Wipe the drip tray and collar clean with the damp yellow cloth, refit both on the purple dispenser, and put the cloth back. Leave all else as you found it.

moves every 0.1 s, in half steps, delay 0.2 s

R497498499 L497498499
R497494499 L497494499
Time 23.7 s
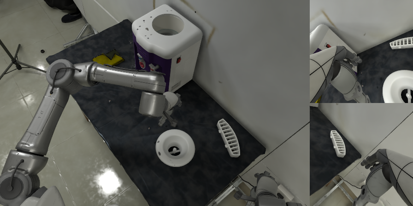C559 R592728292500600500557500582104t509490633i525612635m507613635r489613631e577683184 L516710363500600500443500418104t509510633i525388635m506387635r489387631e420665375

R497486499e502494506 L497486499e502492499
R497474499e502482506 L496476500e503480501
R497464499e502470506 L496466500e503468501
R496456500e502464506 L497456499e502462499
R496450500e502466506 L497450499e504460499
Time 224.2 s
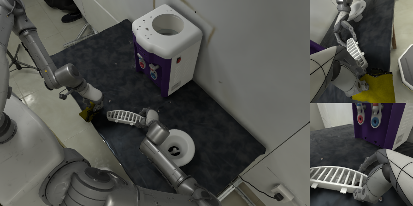C559 R482762383446582518531500595040t514521634i525579636m507576635r488571631e538704271 L427748392483599502403483519009t515470635i526446636m510444638r489449631e355646444

Rt498519496 Lr501493500
Rt498519496 Lr500493500
Rt498519496r500499500 Lr500493499
Rt498519496 Lr500493499
Rt498519496 Lr500492500
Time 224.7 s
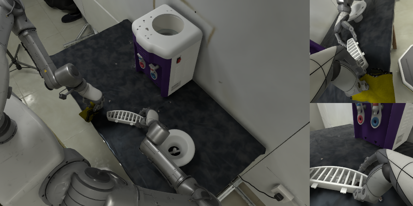C559 R482762383446582518531500595040t514521634i525579636m507576635r488571631e538704271 L427748392483599502403483519009t515470635i526446636m510444638r489438631e355646444

Rt498519496r500498499 Lr500490501
Rt498519496 Lr500490501
Rt498519496
Rt498519496
Rt498520496r500499500
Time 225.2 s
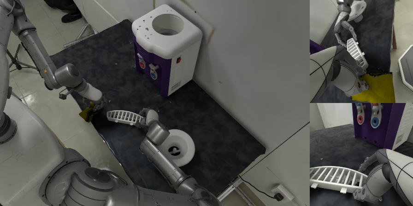C559 R482762383446582518531500595040t514521634i525579636m507576635r488572631e538704271 L427748392483599502403483519008t515469635i526446636m510444638r489424631e355646444

Rt498520496
Rt498519496 L503498497499500503500
Rt498519496e501500502 L519494493496498512500e565472506
Rt498519496 L540490486494496524500
Rt498519496 L556486480493494537500
Rt498519496 L568484475492494544500
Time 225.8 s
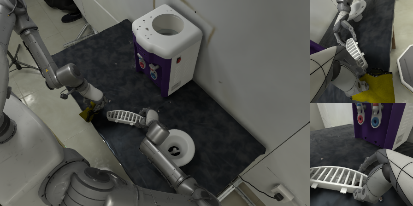C559 R482762383446582518531500595040t514521634i525579636m507576635r488572631e538704271 L429747391477597500404478518009t515470635i526446636m510444638r489422631e367641445

Rt498519496i499489498 L576484474490494545500e696410445
Rt498519496 L580490474491492538500e675432430
Rt498519496 L576500476497496520500e615482449
Rt498519496 L564512483e566518471
Rt498519496 L536522492e534528488
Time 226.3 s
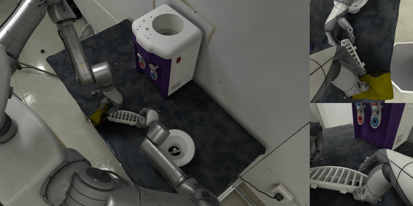C559 R482762383445582518531500595040t514521634i525579636m507576635r488572631e538704271 L448745385445583490417447516009t515471635i526447635m510445637r489422631e412624434

Rt498519496 L510524498
Rt498519496 L494522500
Rt498519496 L486520501
Rt498519496 L482516503
Rt498519496 L480510504
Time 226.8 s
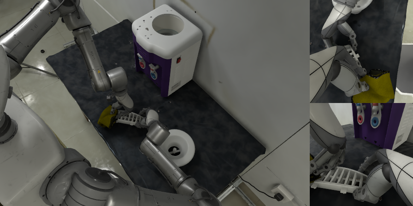C559 R482762383446582518531500595040t514521634i525579636m507576635r488572631e538704271 L454750384444582490418446516008t515471635i526447635m510445637r489422631e415631433

Rt497519496 L479510502
Rt497519496 L481508501
Rt497519496r501498500
Rt497519496
Rt497519496
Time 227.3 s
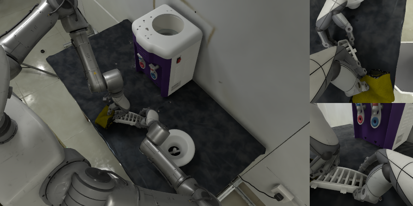C559 R482762383446582518531500595040t514521634i525579636m507576635r488572631e538704271 L450753385444582490417446516008t515471635i526447635m510445637r489422631e412634435

Rt497519496 L497500499
Rt497519496
Rt497519496
Rt498519496i499489498 L496500500501498502500
Rt498519496
Rt498519496
Rt498519496 L497500499
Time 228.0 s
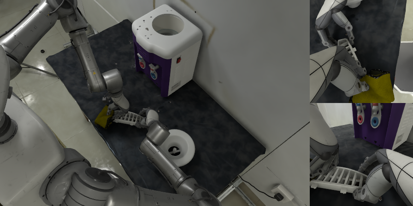C559 R482762383446582518531500595040t514521634i525579636m507576635r489572631e538704271 L449754385444582490418445515008t515471635i526447635m510445637r489422631e412634435

Rt498519496
Rt498519496
Rt498519496 L497500499
Rt498519496 L497502499
Rt498519496m499495499 L489504500498500501500
Rt498519496 L481502501
Rt498519496 L475502503
Rt498519496 L473504502
Rt498519496 L473502502
